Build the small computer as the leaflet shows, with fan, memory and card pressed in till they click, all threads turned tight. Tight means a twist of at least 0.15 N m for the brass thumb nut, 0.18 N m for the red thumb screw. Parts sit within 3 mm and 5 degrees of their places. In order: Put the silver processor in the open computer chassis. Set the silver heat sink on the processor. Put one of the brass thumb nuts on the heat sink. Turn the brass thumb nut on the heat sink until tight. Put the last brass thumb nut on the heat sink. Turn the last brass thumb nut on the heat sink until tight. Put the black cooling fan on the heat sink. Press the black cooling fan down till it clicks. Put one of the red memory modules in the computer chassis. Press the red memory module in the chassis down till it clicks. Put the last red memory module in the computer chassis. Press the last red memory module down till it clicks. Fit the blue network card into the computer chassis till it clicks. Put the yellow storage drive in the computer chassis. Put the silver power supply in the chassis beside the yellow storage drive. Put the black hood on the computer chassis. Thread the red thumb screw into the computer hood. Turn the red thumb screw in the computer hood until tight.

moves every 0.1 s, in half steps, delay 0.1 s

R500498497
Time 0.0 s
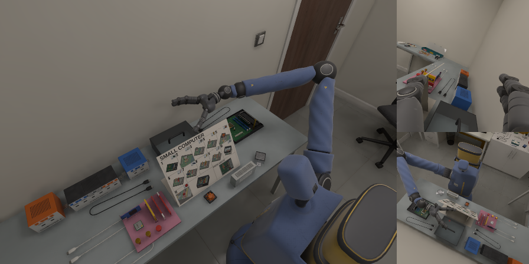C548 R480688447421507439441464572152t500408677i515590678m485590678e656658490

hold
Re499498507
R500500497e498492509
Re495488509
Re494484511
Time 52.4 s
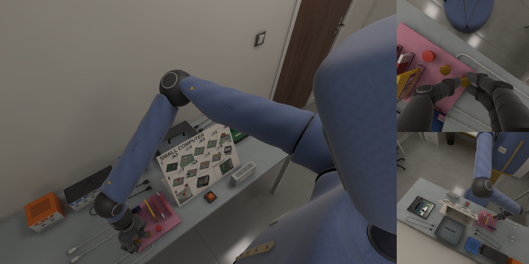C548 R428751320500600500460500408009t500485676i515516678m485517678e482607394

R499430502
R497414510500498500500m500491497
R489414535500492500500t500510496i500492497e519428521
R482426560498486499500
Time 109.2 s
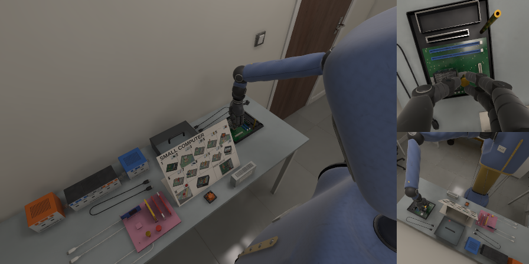C548 R551748492500600500538500407007t500485676i515514678m485514677e635614441

R501494496500502500500
hold
Rt500516493i500489496m500490496
Rt500505498i500496499m500497499
Rt500499500i500501500m500501500
Rt500498500i500502500m500502500
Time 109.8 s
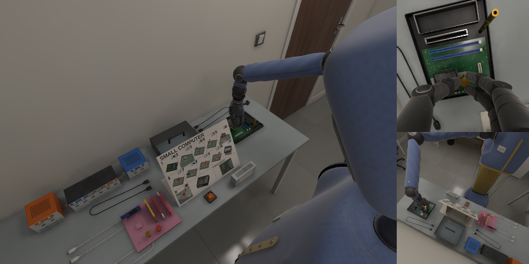C548 R551748492500600500536500407008t500484677i515514678m485515677e635614441

Rt500497500i500504500m500503500
Rt500497500i500505500m500504500
Rt500495500i500506500m500506501
Rm500504501
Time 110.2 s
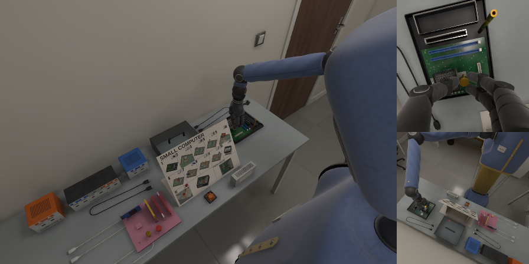C548 R551748492500600500536500407016t500480677i515519678m485518677e635614441

hold
Ri500501500m500501500
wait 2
R498474496t500498500i500502500m500503500
R500450490e507478501
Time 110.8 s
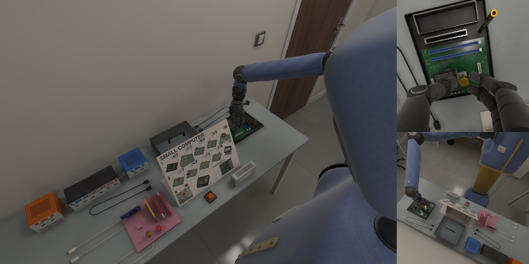C548 R551748492500600500536500407023t500476677i515522678m485522678e635614441

R506438464i500502500
R513438433
R516452410
R519472397
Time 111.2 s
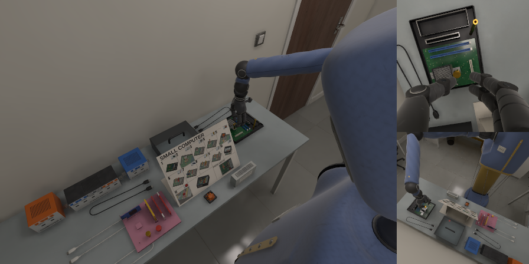C548 R552738487500600501536501407027t500474677i515524678m485524678e643608439

R519488391
R517494393
R516500392e535500482
R513502389e531500484
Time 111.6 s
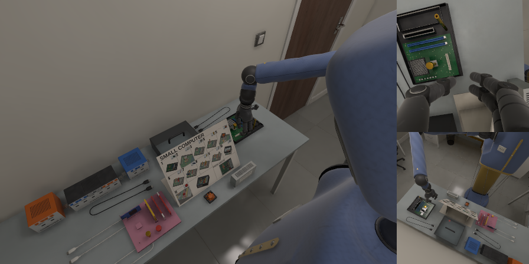C548 R557733462500600502536501407027t500474677i515524678m485524678e654607434

R506502389e526502487
R499502391e513508493
R487502392e496508502
R480504391
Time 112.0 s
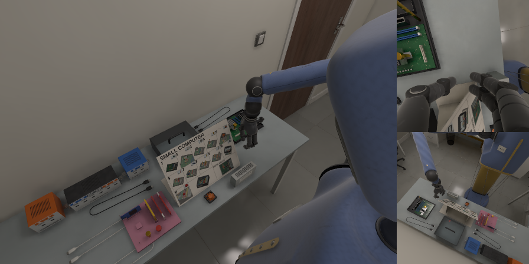C548 R559734439500600501536501407027t500474677i515524678m485524678e659608432

R472504395
R468504397
R461502399
R457504398e437520526
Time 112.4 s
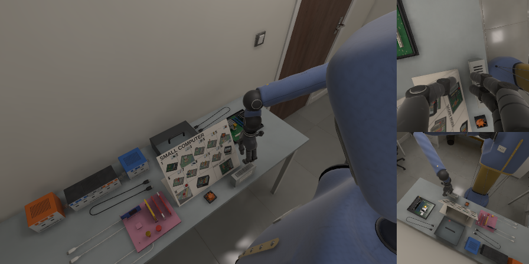C548 R554735416500600501536501407027t500474677i515524678m485524678e652611435

R451504401e426518530
R448504406e415524529
R445504409e408526528
R442504409e387506532
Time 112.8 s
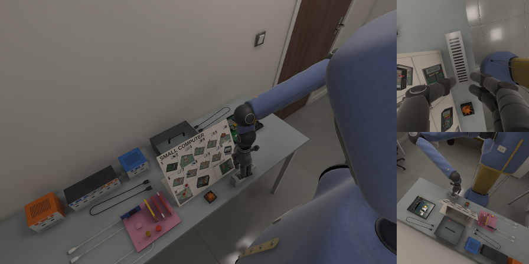C548 R544737395500600501536501407027t500474677i515524678m485524678e634616441

R441504411e375504527
R437502413e372518517
R435504411e372528509
R433504415e369528502
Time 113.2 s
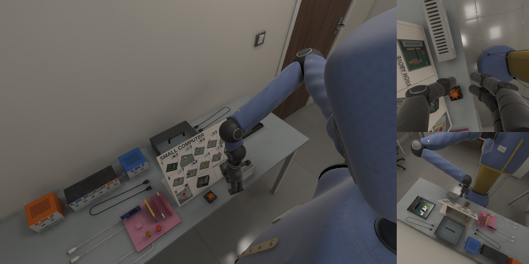C548 R532738376500600501536501407027t500474677i515524678m485524678e604619446

R429502419e367526492
R424504423e370526485
R420504427499498502500e378524476
R417504430e385522471
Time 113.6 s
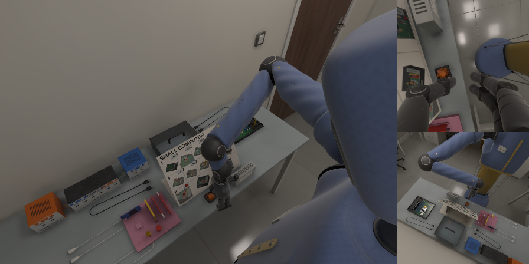C548 R516739358501600501536500407027t500474677i515524678m485524678e571625444

R416502435e377496467
R414502441e374470465
R409502447e374446462
R405502452e379438456
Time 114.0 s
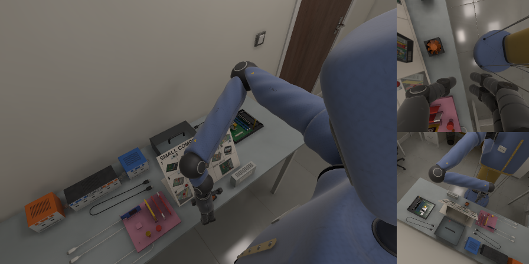C548 R498741344500600500537500407027t500474677i515524678m485524678e541625436

R402502459e394440455
R400502465e416468455
R397502471e436492461
R397502478
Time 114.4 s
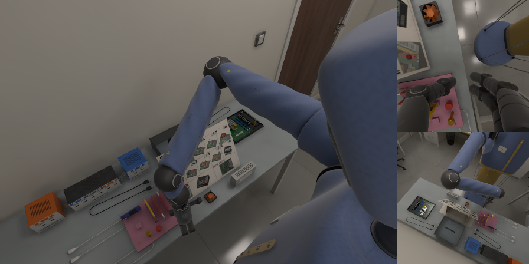C548 R479742335500600500537500407027t500474677i515524678m485524678e516613424

R394502481
R396502482
R406502483
R417500484e458500463
